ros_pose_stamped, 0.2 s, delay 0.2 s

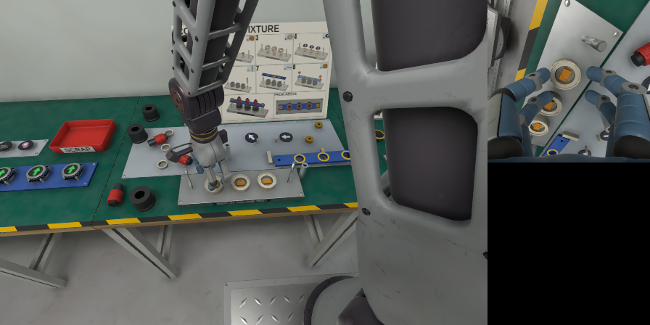R 651 248 66, 0 1 -100, 87 49 0, 46, tips 18 -31 146, 18 31 147, -18 31 146, -18 -31 146. Base. Head -4 51. Camera 297 185 546, 63 -4 -78, -7 -100 0
pose: {position: {x: 0.6506, y: 0.2482, z: 0.0665}, orientation: {x: -0.507, y: -0.862, z: -0.003, w: 0.001}}
gripper: {position: 0.0462}
thumb: {thumb_x: 0.0180, thumb_y: -0.0313, thumb_z: 0.1465}
index: {index_x: 0.0184, index_y: 0.0309, index_z: 0.1465}
middle: {middle_x: -0.0184, middle_y: 0.0311, middle_z: 0.1464}
ring: {ring_x: -0.0184, ring_y: -0.0315, ring_z: 0.1463}
base: {forward: 0.0000, left: 0.0000, turn_left: 0.000}
head: {pan: -0.066, tilt: 0.887}

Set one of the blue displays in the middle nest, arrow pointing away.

pose: {position: {x: 0.7384, y: 0.2759, z: 0.0810}, orientation: {x: -0.648, y: -0.762, z: 0.000, w: 0.000}}
gripper: {position: 0.0309}
thumb: {thumb_x: 0.0181, thumb_y: -0.0227, thumb_z: 0.1455}
index: {index_x: 0.0184, index_y: 0.0186, index_z: 0.1445}
middle: {middle_x: -0.0184, middle_y: 0.0197, middle_z: 0.1444}
ring: {ring_x: -0.0184, ring_y: -0.0203, ring_z: 0.1443}
base: {forward: 0.0000, left: 0.0001, turn_left: 0.000}
